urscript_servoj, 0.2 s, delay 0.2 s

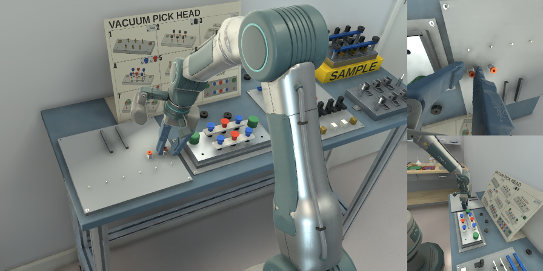R joints 4 28 109 17 40 9, 563 11 18, 9 19 -98, 43 88 21, 22. Torso joints 104. Camera -151 403 824, 60 -44 -67, -51 -86 11
servoj([0.0700, 0.4855, 1.9044, 0.3052, 0.6945, 0.1500])
rq_move(192)
set_torso([0.104])

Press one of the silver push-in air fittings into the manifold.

servoj([0.0705, 0.4830, 1.9027, 0.3036, 0.6996, 0.1516])
rq_move(230)
